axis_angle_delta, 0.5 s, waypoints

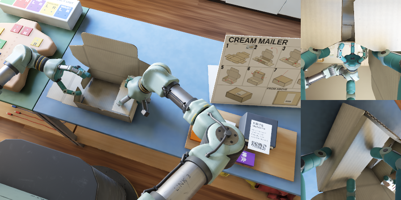R 510 -92 81, 0 46 -89, 0 89 46, 75, tips 0 -45 147, 39 23 147, -39 23 147. L 511 101 103, -4 -97 -25, 86 9 -50, 81, tips 0 49 146, 42 -24 147, -42 -25 146. Base. Camera 166 -278 921, 39 11 -92, 29 -96 1

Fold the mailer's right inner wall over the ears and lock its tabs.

right position: 0.2 0.7 -2.0; rotation: -1.00 0.01 0.00 14.3; gripper: 7.5; thumb: 0.0 0.0 0.0; index: 0.0 0.0 0.0; middle: 0.0 0.1 0.0
left position: -0.6 -0.1 -1.9; rotation: -0.31 0.67 -0.68 0.4; gripper: 10.3; thumb: 0.0 0.7 -0.1; index: 2.8 0.0 -0.4; middle: 0.0 0.0 0.0
base: 0.0 0.0 -0.1
